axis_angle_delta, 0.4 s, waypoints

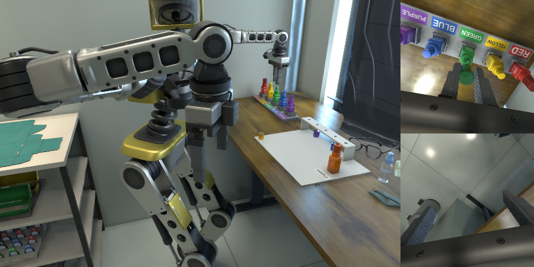R 282 -370 287, 0 0 -100, 0 100 0, 110. L 242 667 152, 0 0 -100, -67 75 0, 22. Base. Camera 451 -810 569, -36 82 -44, 92 38 -3

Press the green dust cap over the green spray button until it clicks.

right position: 0.0 0.0 0.0
left position: 0.0 0.0 -0.4; rotation: 0.95 0.30 -0.12 0.2; gripper: 0.0
base: 0.0 0.0 0.0
